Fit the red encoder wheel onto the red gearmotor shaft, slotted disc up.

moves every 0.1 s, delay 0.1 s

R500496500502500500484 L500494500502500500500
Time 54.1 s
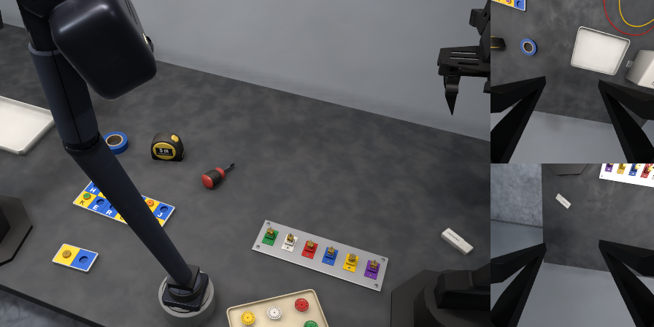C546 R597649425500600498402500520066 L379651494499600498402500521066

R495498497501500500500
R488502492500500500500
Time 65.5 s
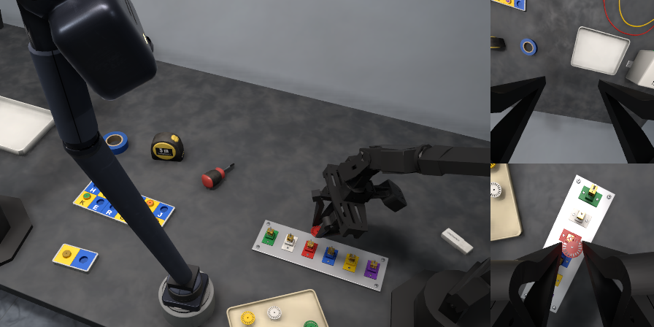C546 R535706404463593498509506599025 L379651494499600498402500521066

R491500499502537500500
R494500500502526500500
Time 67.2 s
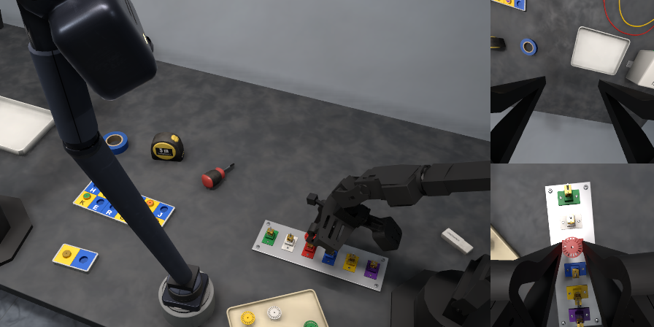C546 R534710403466593513547505588025 L379651494499600498402500521066

hold
hold
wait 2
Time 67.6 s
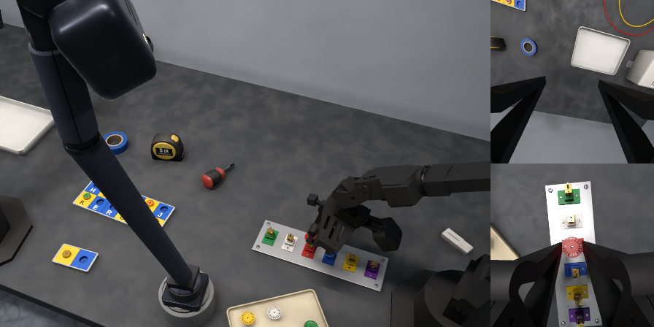C546 R534710403466593513547505588025 L379651494499600498402500521066

R501503501
R503507503
R503507504
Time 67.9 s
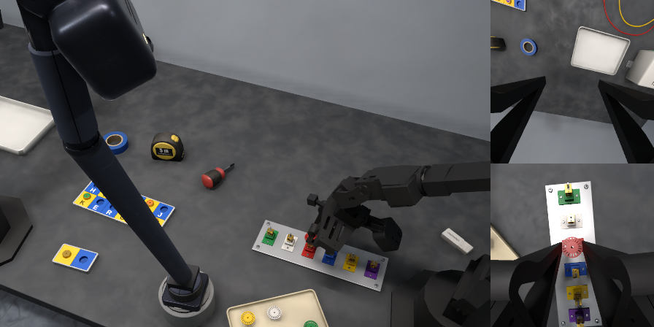C546 R534711402466593513546505589025 L379651494499600498402500521066

hold
hold
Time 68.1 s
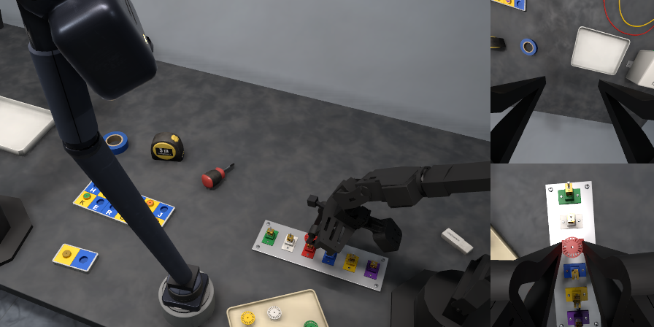C546 R534711403464592513545505589025 L379651494499600498402500521066

hold
hold
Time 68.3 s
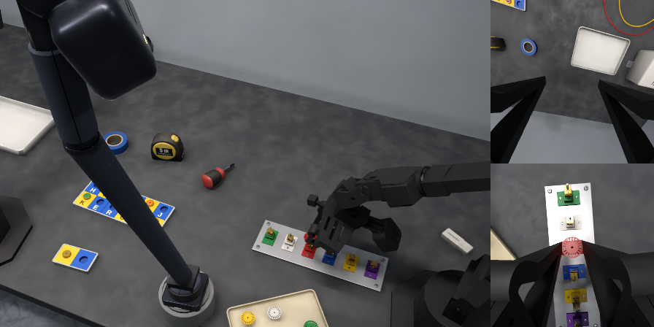C546 R534711403464592513546505589025 L379651494499600498402500521066

R505504501
hold
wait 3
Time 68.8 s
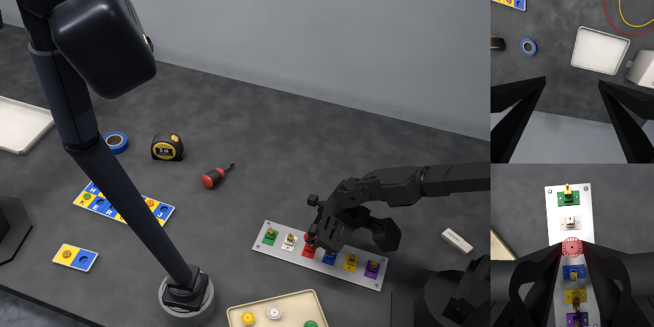C546 R534711403464592513545505589025 L379651494499600498402500521066

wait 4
R504504497
R504503494
R505503494
R505503493
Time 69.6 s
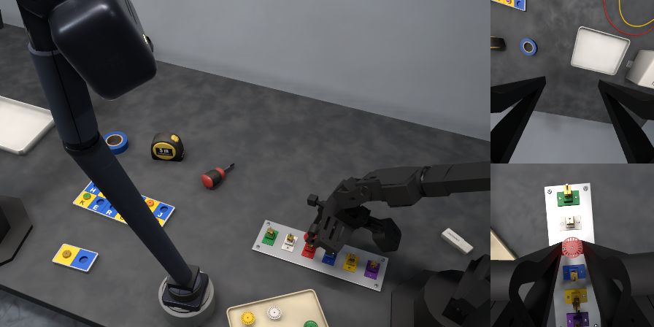C546 R534711403464592514546505588025 L379651494499600498402500521066

hold
hold
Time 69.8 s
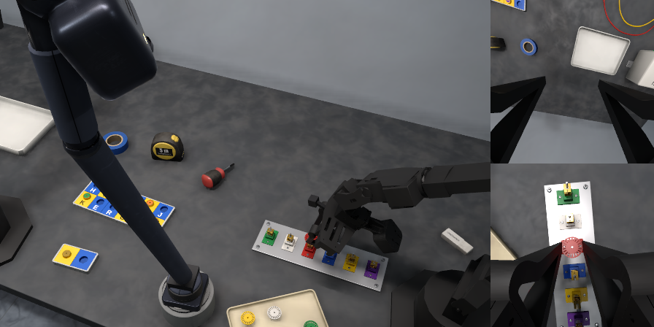C546 R534711403464592514547504588025 L379651494499600498402500521066

R503503494
R504503493
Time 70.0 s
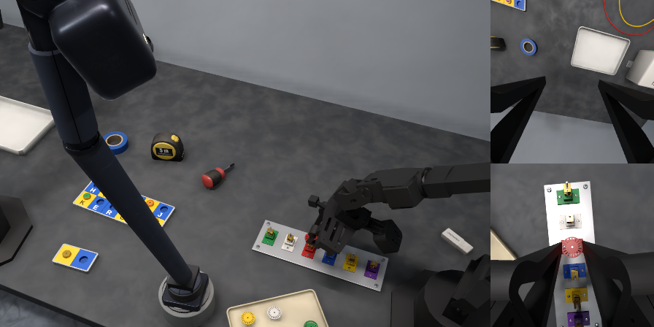C546 R534711403464592514547504588025 L379651494499600498402500521066

hold
hold
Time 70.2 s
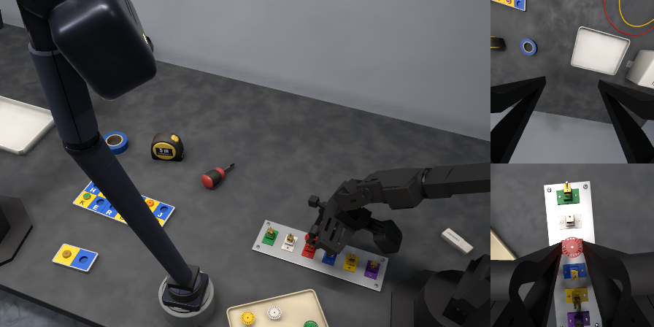C546 R534711403464592514547504588025 L379651494499600498402500521066

hold
R503503493
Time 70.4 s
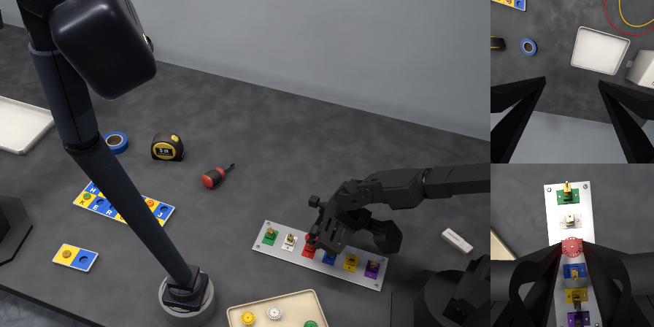C546 R535711403464592514547504588025 L379651494499600498402500521066

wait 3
R504506495
R505508496498500497500
